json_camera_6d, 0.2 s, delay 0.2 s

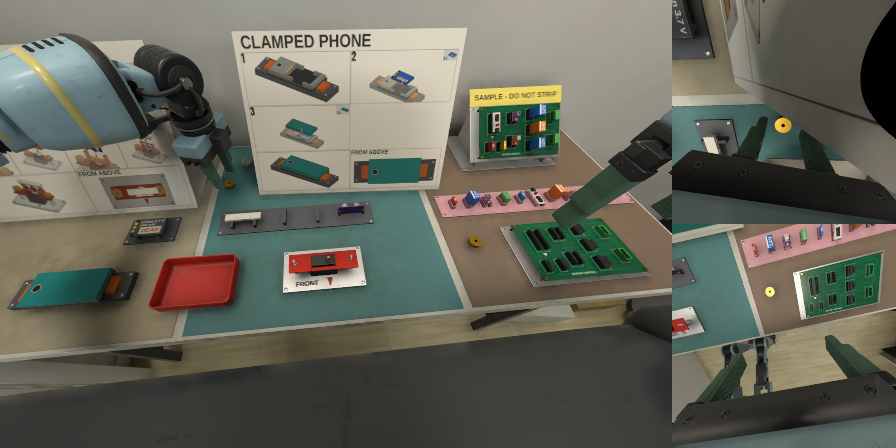R 306 -15 249, 0 56 83, 99 -8 6, 110. L -255 -111 532, 0 57 82, 17 -81 56, 45. Base. Camera 415, 0 -56 -83
{"right": {"position": [0.306, -0.015, 0.249], "rotation": [-0.101, -0.826, 0.554, 0.995, -0.084, 0.056], "gripper": 0.110}, "left": {"position": [-0.255, -0.111, 0.532], "rotation": [-0.986, -0.134, 0.098, 0.166, -0.812, 0.560], "gripper": 0.045}, "base": [0.000, 0.000, 0.000]}

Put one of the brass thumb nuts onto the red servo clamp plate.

{"right": {"position": [0.306, -0.015, 0.248], "rotation": [-0.100, -0.827, 0.554, 0.995, -0.084, 0.055], "gripper": 0.110}, "left": {"position": [-0.253, -0.103, 0.541], "rotation": [-0.986, -0.134, 0.096, 0.165, -0.814, 0.557], "gripper": 0.045}, "base": [0.000, 0.000, 0.000]}
